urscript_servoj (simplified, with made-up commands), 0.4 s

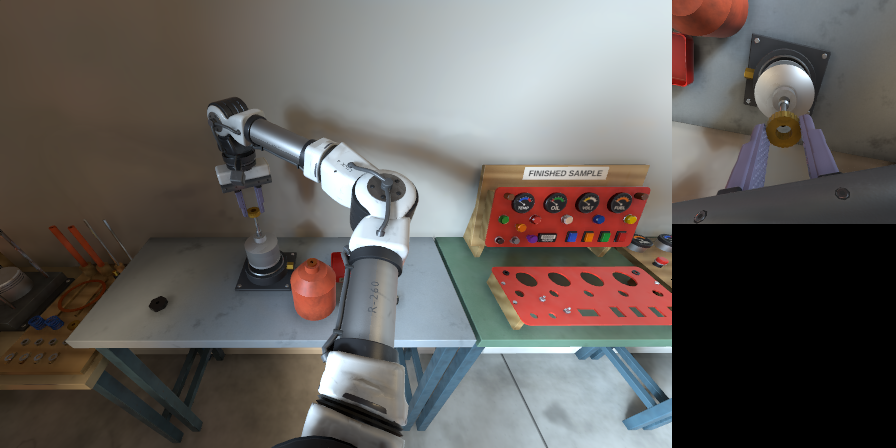R joints 31 105 -85 75 -77 99 -148, 828 81 1085, 0 -1 -100, -24 97 -1, 30. Torso joints 669. Base. Camera 254 -17 1473, 76 -15 -63, -20 -98 0
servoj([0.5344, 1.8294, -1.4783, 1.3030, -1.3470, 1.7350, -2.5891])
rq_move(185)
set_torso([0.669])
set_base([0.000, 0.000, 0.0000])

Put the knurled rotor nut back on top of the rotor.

servoj([0.5496, 1.7807, -1.5113, 1.3487, -1.3812, 1.6831, -2.5707])
rq_move(210)
set_base([0.000, 0.000, 0.0001])
